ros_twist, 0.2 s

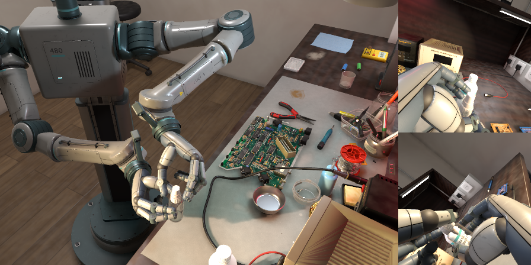R 603 288 109, 49 87 4, 87 -49 0, 24, tips 15 28 122, 24 68 123, 5 66 123, -8 29 65, -17 31 56. L 603 294 151, 80 -26 -53, -38 -91 -13, 36, tips 15 -22 122, 24 -73 123, 6 -73 123, -9 -31 78, -19 -32 70. Camera 1054 306 694, -76 6 -65, 7 100 0

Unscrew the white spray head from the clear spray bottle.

right_twist: {linear: {x: 0.000, y: 0.000, z: 0.000}, angular: {x: 0.00, y: 0.00, z: 0.00}}
right_gripper: {position: 0.009}
right_thumb: {thumb_x: 0.000, thumb_y: 0.000, thumb_z: 0.000}
right_index: {index_x: 0.000, index_y: 0.000, index_z: 0.000}
right_middle: {middle_x: 0.000, middle_y: 0.000, middle_z: 0.000}
right_ring: {ring_x: 0.000, ring_y: 0.000, ring_z: 0.000}
right_little: {little_x: 0.000, little_y: 0.000, little_z: 0.000}
left_twist: {linear: {x: 0.000, y: 0.000, z: 0.000}, angular: {x: 0.00, y: 0.00, z: 0.00}}
left_gripper: {position: 0.036}
left_thumb: {thumb_x: 0.000, thumb_y: 0.000, thumb_z: 0.000}
left_index: {index_x: 0.000, index_y: 0.000, index_z: 0.000}
left_middle: {middle_x: 0.000, middle_y: 0.000, middle_z: 0.000}
left_ring: {ring_x: 0.000, ring_y: 0.000, ring_z: 0.000}
left_little: {little_x: 0.000, little_y: 0.000, little_z: 0.000}
